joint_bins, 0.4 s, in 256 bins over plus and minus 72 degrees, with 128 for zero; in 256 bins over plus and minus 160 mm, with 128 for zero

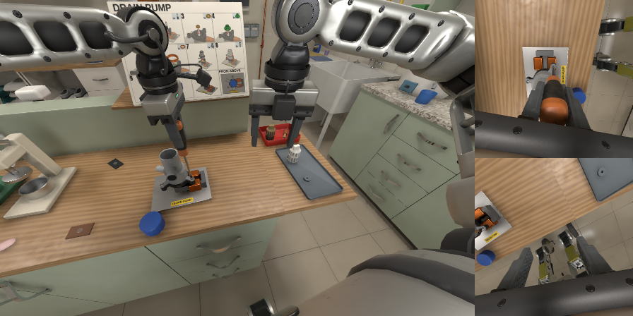R joints 110 54 -88 121 109 -99 92, 353 -197 252, 0 0 -100, -40 -91 0, 68. L joints 110 10 -101 78 -68 86 138, 467 -3 228, -1 -3 -100, -96 29 0, 29. Torso joints 451. Base. Head -20 44. Camera 117 -28 468, 68 -25 -69, -34 -94 0

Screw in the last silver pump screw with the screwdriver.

128 128 128 128 128 128 128 157 123 127 134 126 123 134 55 0 128 128 128 128 128 128
